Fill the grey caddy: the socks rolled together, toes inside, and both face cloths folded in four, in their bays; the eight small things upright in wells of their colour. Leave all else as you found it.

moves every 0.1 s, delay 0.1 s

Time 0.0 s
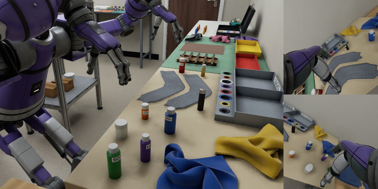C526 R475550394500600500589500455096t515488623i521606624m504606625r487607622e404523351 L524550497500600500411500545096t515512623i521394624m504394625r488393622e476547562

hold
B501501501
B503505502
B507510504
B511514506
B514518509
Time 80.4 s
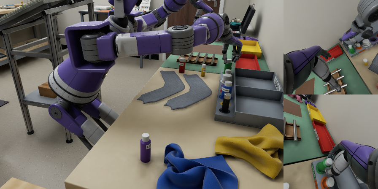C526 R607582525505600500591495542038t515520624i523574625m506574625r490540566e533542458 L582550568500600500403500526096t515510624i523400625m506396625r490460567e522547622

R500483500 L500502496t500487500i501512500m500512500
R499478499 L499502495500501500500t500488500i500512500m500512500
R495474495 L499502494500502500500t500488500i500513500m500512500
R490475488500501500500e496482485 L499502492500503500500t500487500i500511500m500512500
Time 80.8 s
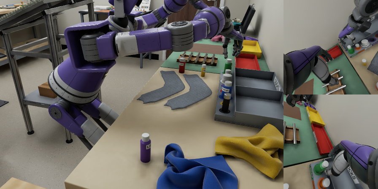C526 R607573524505600500591495542041t515519624i523575625m506575625r490540566e532537458 L582551566500600500404500528060t515492624i524419625m506414625r490460566e523547621

R482482478500502501500e494482471 L499503490500503500500t500489500i500505500m500511500
R475492471e493490461 L499504490500503500500t500497500i500503500m500505500
R472497468500502501500e489496455 L500504490500503500500t500498500m500504500
R472499467500503502500e487496458 L500503490500503500500t500498500i500502500
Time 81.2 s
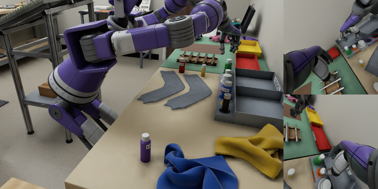C526 R596567512505600500592495539041t515519624i523575625m506575625r490540566e529532442 L581553562500600500406500533044t515483624i524425625m506424625r490460566e524548620

R472501468500502502500 L499503490500503500500t500501500i500501500m500501500
R471501467500502502500 L499504490500503500500t500498500i500501500m500501500
R472500467500502502500 L499504490500502500500i500499500m501500500
R471500467500502502500 L499503490500502500500
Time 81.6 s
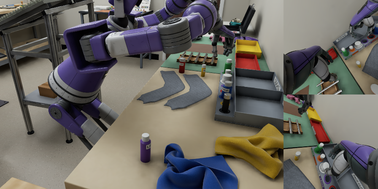C526 R584567498504600500593497536041t515519624i523575625m506575625r490540566e521532425 L581554557500600500407500537040t515482624i524426625m506426625r490460566e526549619

R471500468500502502500 L499503490500503500500
R472501467500503502500e476499468 L499504490500503500500
R472501467500503502500 L499504490500503500500
R472500467500502502500 L499503490500503500500
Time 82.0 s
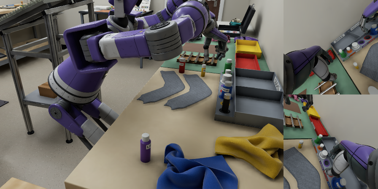C526 R573567486502600500595498533041t515519624i523575625m506575625r490540566e514532414 L581556553500600500408500540040t515481624i524425625m507426625r490460566e528549618

R473500466500503502500 L499503490500503500500
R475501465500504502500 L499504490500503500500
R476501465500504501500e467503475 L500504490500503500500
R476501463499505501500e465502477 L500504490500503500500
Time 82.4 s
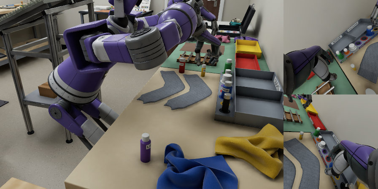C526 R560568469501600500596499527041t515519624i523575625m506575625r490540566e497534398 L580557548500600500411500545040t515481624i524425625m507426625r490460566e531550616

R477501463499506501500e464503479 L499503490500503500500
R478501464500505501500 L499504491500503500500
R478501464500505500500 L499505491500503500500
R478501464500505500500 L499505491500503500500
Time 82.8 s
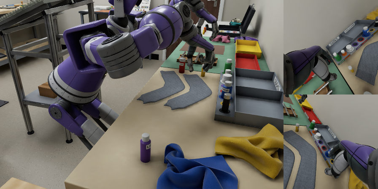C526 R550568452501600500598499519041t515519624i523575625m506575625r490540566e480537389 L580559544500600500413500549040t515481624i524425625m507426625r490460566e532551614

R477500463500506501500 L499505491500502500500
R477501464500506501500 L499506492500502500500
R477501464500505500500 L499507492500503500500
R478501463499505500500 L499508492500503500500
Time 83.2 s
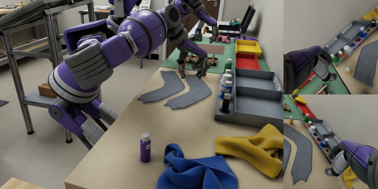C526 R539568436501600500599499511041t515519624i523575625m506575625r490540566e461542385 L580562540500600500415500552040t515481624i524425625m507426625r490460566e534552613

R478501463499505501500 L499508493500502500500
R477501463500506501500 L500508494500502500500
R477501464500506501500 L500508494500502500500
R478501464500505500500 L499509495500502500500
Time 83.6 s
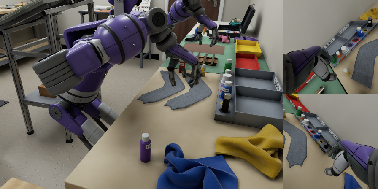C526 R530569422500600500600500503041t515519624i523575625m506575625r490540566e447545385 L579565538500600500416500555040t515481624i524425625m507426625r490460566e534553612

R478501464500505500500 L499510495500502500500
R478501464500505500500e469510508 L499510496500502500500
R477501463499506501500e472511509 L500510496500502500500e498501502
R477500463499506501500e475510510 L500510496500502500500e498501502
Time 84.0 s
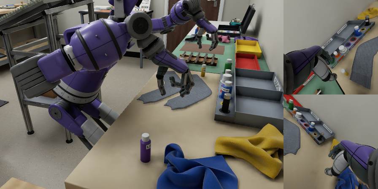C526 R520569406500600500600500495041t515519624i523575625m506575625r490540566e431549388 L579570536500600500418500557040t515481624i524425625m507426625r490460566e535555612

R478500464500505500500 L499509496500502500500
R477502463500505500500 L499510497
R477501463500506500500 L500509496500502500500
R478503465500506500500e485506508 L500510496
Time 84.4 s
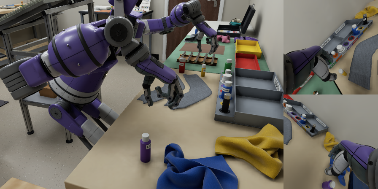C526 R510570389501600500599499487041t515519624i523575625m506575625r490540566e419552393 L579573534500600501420500559040t515481624i524425625m507426625r490460566e534556612

R479508466499505501500e486507508 L499510496500502500500e500504500
R482516470499504501500e486506509 L499510496e499502500
R489523483500503500500e487505509 L500508497499501500500
R496527493e489504508 L500507498499501500500
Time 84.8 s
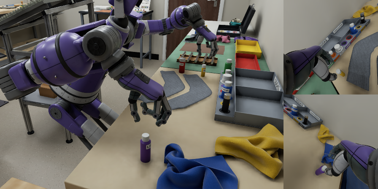C526 R501576375500600500598500479041t515519624i523575625m506575625r490540566e411555398 L579578532500600500421500562040t515481624i524425625m507426625r490460566e534558612

R499526498e494502505 L500506498500501500500
R500520500e495502504 L500504498
R500513500 L500503499500501500500
R500508500 L499502500
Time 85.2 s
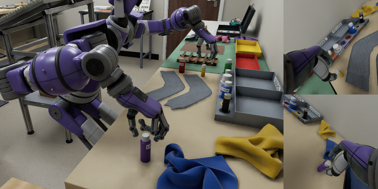C526 R501585375500600500598500479041t515519624i523575625m506575625r490540566e409556399 L578580531500600500422500563040t515481624i524425625m507426625r490460566e534559612

L500501500
hold
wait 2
R500500501t500505500i500497500m500496500
R499501501t500506500i500496500m500495500
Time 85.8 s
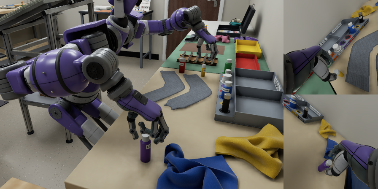C526 R501586375500600500598500479041t515519624i523575625m506575625r490540566e409556400 L578580531500600500422500563040t515481624i524425625m507426625r490460566e534559612

R499501501i500496500m500495500
Rt500504500i500496500m500495500
Rt500504500i500496500m500495500
Rt500504500i500496500m500495500
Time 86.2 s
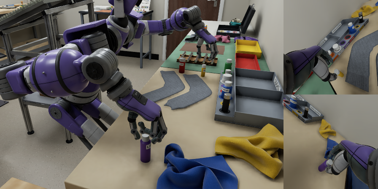C526 R501586375500600500598500479028t515526624i523569625m506568625r490540566e408557400 L578580531500600500422500563040t515481624i524425625m507426625r490460566e534559612

Rt500504500i500496500m500495500
Rt500504500i500496500m500495500
Rt500504500i500496500m500495500
Rt500504500i500496500m500495500
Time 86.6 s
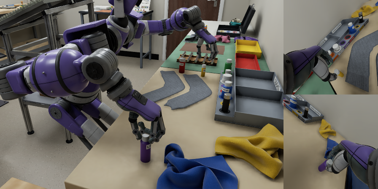C526 R501586375500600500598500479018t515530624i523564625m506562625r490540566e408557400 L578580531500600500422500563040t515481624i524425625m507426625r490460566e534559612

Rt500499500i500496500m500497500
Ri500496500m500500499
Ri500495500
Rt500504499i500499500m500498499
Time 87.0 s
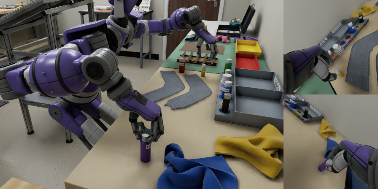C526 R501586375500600500598500479016t515529625i524560626m506560625r490540566e408557400 L578580531500600500422500563040t515481624i524425625m507426625r490460566e534559612

Rt501510498i500498499m500495499r500500498
Rt501515496i499496498m500493498r500500497
Rt501512497m500495498r500500497
R500499500r500500497
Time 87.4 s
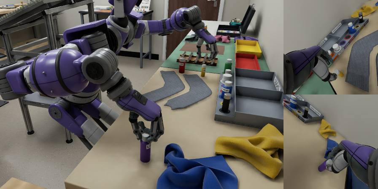C526 R501586375500600500598500479013t515531624i524560625m507559625r490540564e408557400 L578580531500600500422500563040t515481624i524425625m507426625r490460566e534559612

R500496500t501510497r500500497
R500491500r500500497 L500501500
R500484500
R501478501m499494498r500501497 L500502500
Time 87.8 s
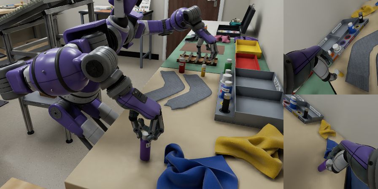C526 R501584375500600500598500479013t515531624i524560625m507559625r490540560e409556399 L578581531500600500422500563040t515481624i524425625m507426625r490460566e534559612

R504473504 L500502500
R507472509e514498491 L500502500
R513481519500499500500m500495498r500501498 L500503500
R518491527500498500500 L500503500
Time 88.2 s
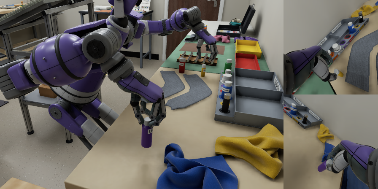C526 R502573377500600500598500479013t515531624i524560625m506558625r490541558e413555397 L578581531500600500422500563040t515481624i524425625m507426625r490460566e533559612

R521497531 L500502500
R522498531500499500500 L500502500
R522499532500498500500t501512497i499494498m500494497r500501499 L500503500
R521499531500498500500t501514496m500493497 L500503500
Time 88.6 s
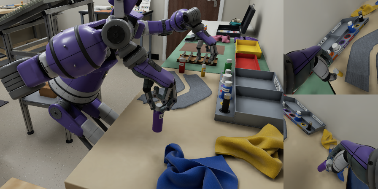C526 R512571392500600500598500482013t515531624i524560625m506558625r490542556e421551392 L578583531500600500422500563040t515481624i524425625m507426625r490460566e533560613

R521498532500498500500t501512497m499494497 L500502500
R521499532t501513496m499493497 L500502500
R522499532501498500500t501512497m499494497 L500503500
R522499531t501510497i499495498 L500503501
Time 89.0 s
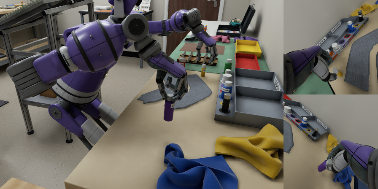C526 R521570404500600500599500484012t515532624i524560625m506558625r490543555e429549389 L578584531500600500422500563040t515481624i524425625m507426625r490460566e533560613

R522499532500498499500m500495498 L500502501
R521499531 L500502500
R521499531500498500500 L500502499
R521499532t500510498e538490498 L500503499
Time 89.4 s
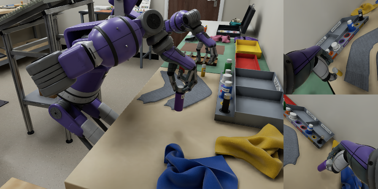C526 R531570420500600500599500486013t515531624i524560625m506558625r490543555e449545385 L578585531500600500422500563040t515481624i524425625m507426625r490460566e533560613

R521498531500499500500e537488500 L500503500
R521498531500498499500 L500502501
R522499532 L500502500
R522499532501498500500 L500502500
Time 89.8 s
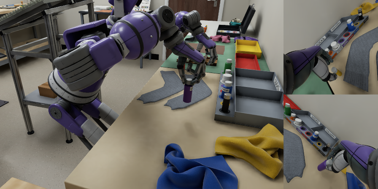C526 R541569434500600500599500489013t515531625i524560625m506558625r490543555e466540386 L578586531500600500422500563040t515481624i524425625m507426625r490460566e532560613

R521499531 L500503500
R521499531500499500500 L500502500
R521499531500498500500 L500502500
R521499532e536490517 L500503500
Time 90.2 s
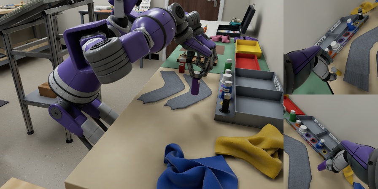C526 R550569448500600500600500491013t515531625i524560625m506558625r490543555e484537391 L578587531500600500422500563040t515481624i524425625m507426625r490460566e532561613

R522499532500498499500e535489520 L500503500
R522498532 L500503500
R521499531500499500500 L500502500
R521499531500498500500 L499502500
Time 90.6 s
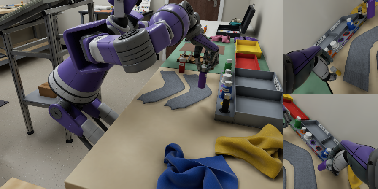C526 R560568462500600500600500494013t515531625i524560625m506558625r490543555e500534400 L578588531500600500422500563040t515481624i524425625m507426625r490460566e532561613

R521499530 L500503500
R523500530500499499500 L500502500
R527502525500499499500e523497524 L500502500
R530505520e520498523 L500503500
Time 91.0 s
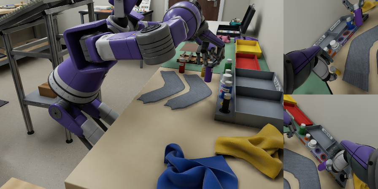C526 R570568475500600499600500496013t515531625i524560625m506558625r490543555e512532411 L578589531500600500422500563040t515481624i524425625m507426625r490460566e531561614

R533507516t500511496m500494497 L500503500
R534508513t500513496i499494498 L500503500
R532508511t500514495m500493496 L500502500
R529509510 L500502500
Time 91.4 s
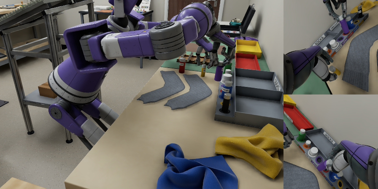C526 R583571481499600499600501496012t515532624i524560625m506558625r490543555e518533419 L578590531500600500422500563040t515481624i524425625m507426625r490460566e531562614

R521512507t501514496i499493498 L500502500
R513514504
R506511501t501511497i499494498m500494497
R502509500t500509498i499496499m500495498 L499500500
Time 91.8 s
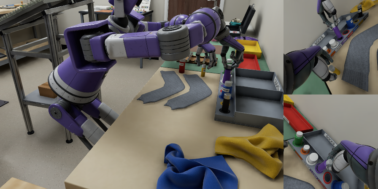C526 R593577485500600499600500496012t515532624i524560625m506558625r490543555e523537425 L578591531500600500422500563040t515481624i524425625m507426625r490460566e531562614

hold
Rt501510497
hold
hold
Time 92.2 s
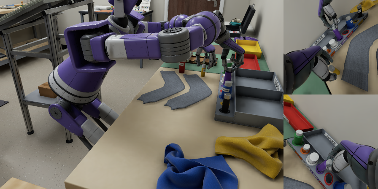C526 R593579485500600500600500496013t515531624i524560625m507558625r490543555e523538425 L578591531500600500422500563040t515481624i524425625m507426625r490460566e531562614

R499500499
R499501499
R500503499
R500504500
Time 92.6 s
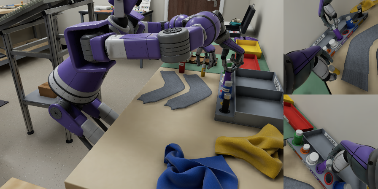C526 R593579484500600500600500496013t515531624i524560625m507558625r490543555e523538425 L578591531500600500422500563040t515481624i524425625m507426625r490460566e531562614

R500504500
R500504500
R499504500e499497499
R499504500e499497499
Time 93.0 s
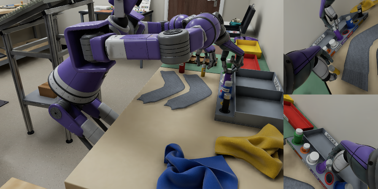C526 R593580484500600500600500496013t515531624i524560625m507558625r490543555e523539425 L578591531500600500422500563040t515481624i524425625m507426625r490460566e531562614

R500504500e501502501 L500500500
R500504500
R500504500
R500505500
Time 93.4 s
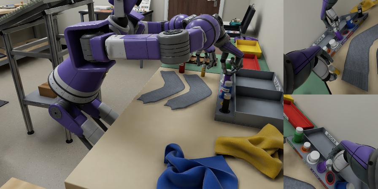C526 R593582484500600500600500496013t515531624i524560625m507558625r490543555e523539425 L578591531500600500422500563040t515481624i524425625m507426625r490460566e531562614

R500504500
R500504500
R500504500
R500504500
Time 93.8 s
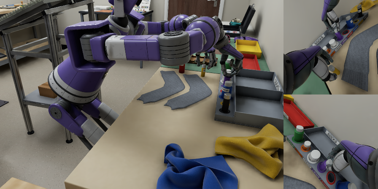C526 R593584484500600500600500496013t515531624i524560625m507558625r490543555e523541424 L578591531500600500422500563040t515481624i524425625m507426625r490460566e531562614

R500503500
R500502500
hold
R500500500t501511497i498494498m499494497
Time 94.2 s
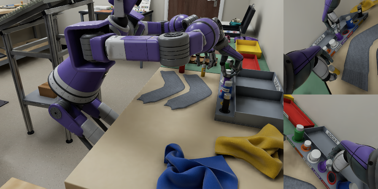C526 R593585484500600500600500496013t515531624i524560625m507558625r490543555e523541424 L578591531500600500422500563040t515481624i524425625m507426625r490460566e531562614

Rt501512497
hold
hold
hold
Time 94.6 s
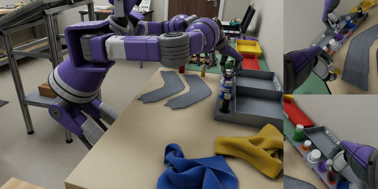C526 R593585484500600500600500496013t515531625i524560625m506558624r490543555e523541424 L578591531500600500422500563040t515481624i524425625m507426625r490460566e531562614

hold
Rt501508498i500496498m500496498
Rt500502500i500499500m500499500
Rt500499500i500501500m500501500
Rt500499500i499501500m500502500
Rt500498500i500502500m500502500
Rt500498500i500503500m500503500
Rt500494500i500507500m500508500r500499503
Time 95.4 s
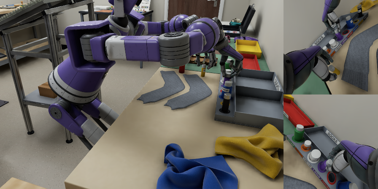C526 R593585484500600500600500496018t515528625i523563625m506560625r490543555e523541424 L578591531500600500422500563040t515481624i524425625m507426625r490460566e531562614

Rt500494499i500507500m500509500r500499505
Rt500496500r500499505
Rm500504501r500499506
Rr500499505
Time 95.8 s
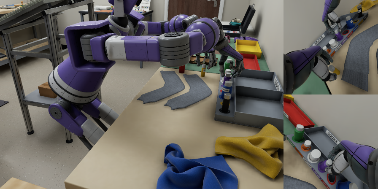C526 R593585484500600500600500496032t515523625i523570625m506569625r490542561e523541424 L578591531500600500422500563040t515481624i524425625m507426625r490460566e531562614

Rr500499504
hold
hold
Rr500500501 Lt500496500i500504500m500504500
Lt500495500i500505500m500505500
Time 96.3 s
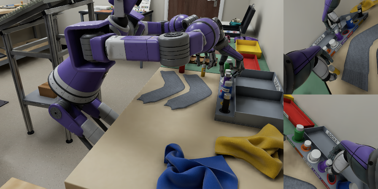C526 R593585484500600500600500496032t515523625i523570625m506570626r490541565e523541424 L578591531500600500422500563040t515481624i524425625m507426625r490460566e531562614

Lt500495500i500505500m500505500
Lt500496500i500505500m500505500
Lt500496500i500505500m500505500
Lt500496500i500505500m500505500
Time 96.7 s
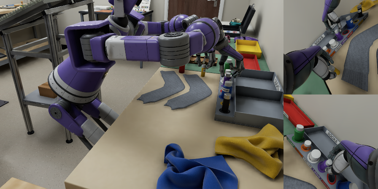C526 R593585484500600500600500496032t515523625i523570625m506570626r490541566e523541424 L578591531500600500422500563027t515475624i524432625m507433625r490460566e531562614

Lt500495500i500505500m500505500
Lt499495500i500505500m500505500
Lt499495500i500505500m500505500
Lt500495500i500505500m500503500
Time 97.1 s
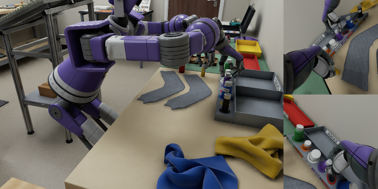C526 R593585484500600500600500496032t515523625i523570625m506570626r490541566e523541424 L578591531500600500422500563015t515469625i524439625m507439626r490460566e531562614

Lt500500499i500505500m500500499
Lt500497499i500502500m499502499
Lt500491498i499502499m499505498r500500499
Lt501486497i499504498m499507498r500500497
